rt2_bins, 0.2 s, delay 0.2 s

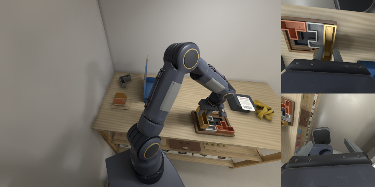R 398 -200 1263, 0 0 -100, 0 -100 0, 110. L 489 251 961, 0 -1 -100, -89 46 0, 32. Base. Head 69 50. Camera 1 72 1569, 23 60 -77, 93 -36 0

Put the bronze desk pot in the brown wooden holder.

0 128 128 128 128 128 128 0 128 128 124 128 128 128 208 128 128 128 128 128
